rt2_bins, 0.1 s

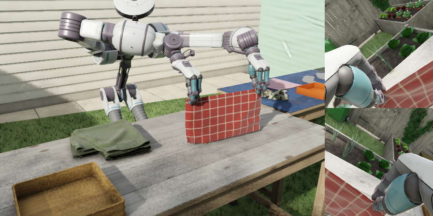R 880 -102 1017, 13 -2 -99, 99 -10 13, 0, tips 19 49 155, 30 64 155, 6 64 156. L 936 225 1018, 13 -2 -99, -97 22 -13, 0, tips 20 -47 155, 29 -65 155, 7 -62 155. Base. Camera 1803 -798 1383, -81 48 -33, 52 86 -2

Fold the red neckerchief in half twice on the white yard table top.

0 114 133 128 128 128 123 255 128 128 128 128 128 128 128 128 128 121 131 128 128 128 122 255 128 128 128 128 128 128 128 128 128 128 128 128
